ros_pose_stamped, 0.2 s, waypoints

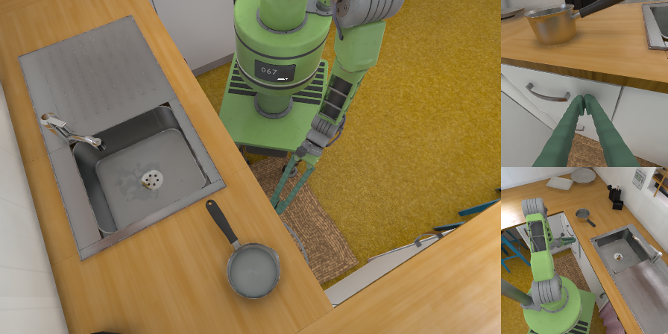R 665 78 817, 68 -34 -65, -44 -90 0, 0. Camera 957 47 1788, -39 -7 -92, -16 99 -1
pose: {position: {x: 0.6654, y: 0.0785, z: 0.8165}, orientation: {x: 0.883, y: -0.207, z: 0.410, w: 0.096}}
gripper: {position: 0.0000}

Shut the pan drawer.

pose: {position: {x: 0.6736, y: 0.0688, z: 0.8165}, orientation: {x: 0.882, y: -0.208, z: 0.411, w: 0.097}}
gripper: {position: 0.0002}
